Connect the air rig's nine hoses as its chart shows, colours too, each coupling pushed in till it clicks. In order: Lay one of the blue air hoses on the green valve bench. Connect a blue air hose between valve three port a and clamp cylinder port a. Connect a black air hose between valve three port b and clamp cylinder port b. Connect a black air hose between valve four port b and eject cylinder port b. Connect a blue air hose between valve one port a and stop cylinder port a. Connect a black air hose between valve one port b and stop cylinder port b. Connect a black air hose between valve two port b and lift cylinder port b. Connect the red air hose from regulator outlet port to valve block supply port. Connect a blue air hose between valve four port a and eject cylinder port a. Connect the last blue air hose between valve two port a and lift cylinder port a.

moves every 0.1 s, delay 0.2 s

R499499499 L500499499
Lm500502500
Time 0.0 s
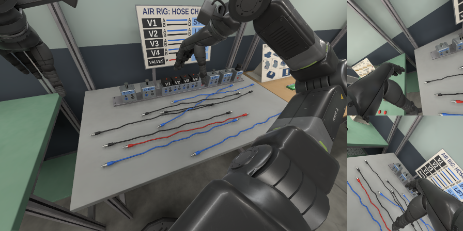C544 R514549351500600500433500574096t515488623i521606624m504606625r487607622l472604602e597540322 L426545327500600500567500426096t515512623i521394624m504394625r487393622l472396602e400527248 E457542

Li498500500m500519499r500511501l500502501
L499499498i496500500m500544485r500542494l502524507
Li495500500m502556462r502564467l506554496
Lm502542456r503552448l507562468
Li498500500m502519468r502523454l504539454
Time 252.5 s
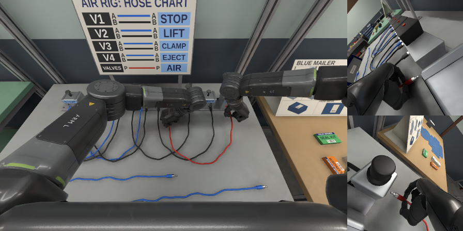C555 R568633340483598497598517496000t518537607i520553608m507545563r490543555l478543550e605545299 L494642340500600499600500499000t518462605i519446606m507457571r490460562l478461556e450572316 E500554

L500475497m500500497r500500497l501499498e498479505
L500470494i505521486m500500497r500499497l500500498e500467507
L500469492e500464506
L500472491t503478485m500500497r500499497l500500498e500470504
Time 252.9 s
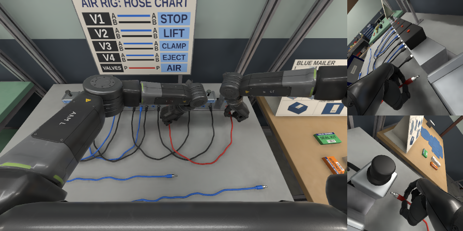C555 R568633340483598497598517496000t518537607i520553608m507545563r490543555l478543550e605545299 L494633339500600500600500499000t518462605i519446607m507457567r490459559l479460554e449564317 E500554

L500482493500500500500e501482502
hold
Li505521484m500499498r500499499l500499499
hold
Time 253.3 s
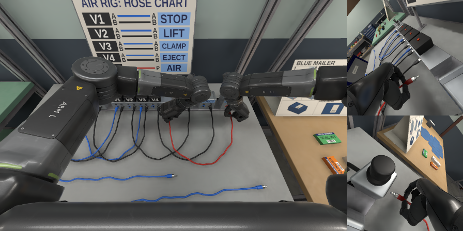C555 R568633340483598497598517496000t518537607i520553608m507545563r490543555l478543550e605545299 L494627337500600500600500499000t518462606i519446607m507457565r490459557l478459552e449556319 E500554

hold
hold
hold
L499499498
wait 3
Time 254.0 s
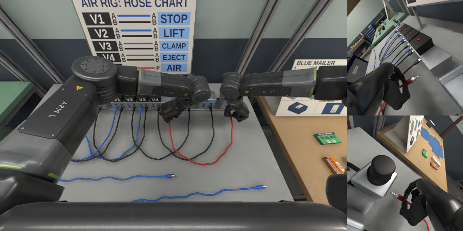C555 R568633340483598497598517496000t518537607i520553608m507545563r490543555l478543550e605545299 L495627337500600500600500499000t518462606i519446607m507456563r490458556l478459551e449556318 E500554

L495505503499499496500e495498501
L491511506498498493500e488496501
L489513509497497492500e486498501
L491510509498498493500
L494505506
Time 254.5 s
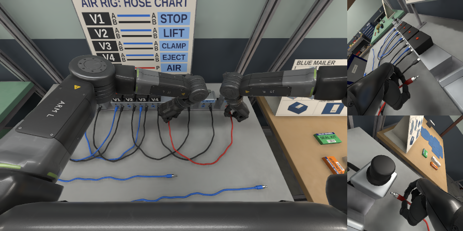C555 R568632340483598497598517496000t518537607i520553608m507545563r490543555l478543550e605545299 L493630339505600498600495501000t518462606i519446607m507456563r490458556l478459551e445555319 E500554

L497501502499499498500
hold
L500499499500500500500
hold
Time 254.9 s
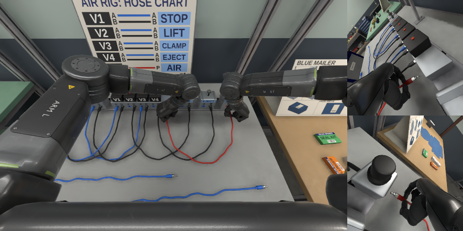C555 R568632340483598497598517496000t518537607i520553608m507545563r490543555l478543550e605545299 L491632341510599496599490503000t518462606i519446607m507456563r490458556l478459551e444556319 E500554

R499499501500501500500 L499500501501500500500
R498500505502504500500 L499501504502499500500
R497500508502505500500 L500502507
R497500508 L500501508501499500500
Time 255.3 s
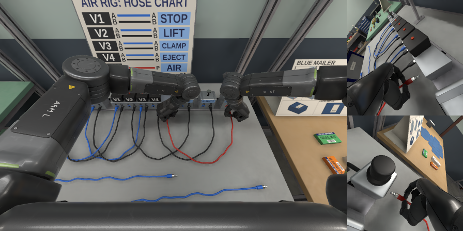C555 R568632341483598497598517495000t518537607i520553608m507545563r490543555l478543550e605545300 L491632341510599497599490503000t518462606i519446607m507456563r490458556l478459551e444556319 E500554

R499499508 L500500508
R499499507 L499499507
R499498507 L499499507
R499498509t501514493i501487492r500500501l500499501 L498499507
